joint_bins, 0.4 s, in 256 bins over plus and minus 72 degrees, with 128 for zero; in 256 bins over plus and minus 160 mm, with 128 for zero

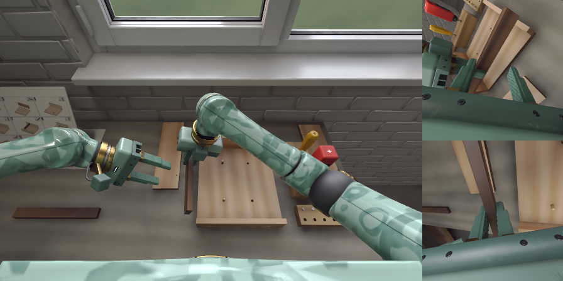R joints 43 5 -56 92 85 -112 -83, 400 63 157, -5 35 -93, 2 -93 -36, 14. L joints 57 66 -84 122 114 -40 -119, 337 131 206, 2 -78 -62, -31 59 -75, 54. Torso joints 397. Base. Head 0 55. Camera 119 1 663, 57 0 -82, 0 -100 0

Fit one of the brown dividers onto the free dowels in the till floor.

131 140 118 133 132 107 144 0 147 114 116 137 92 103 228 0 128 128 128 128 128 128
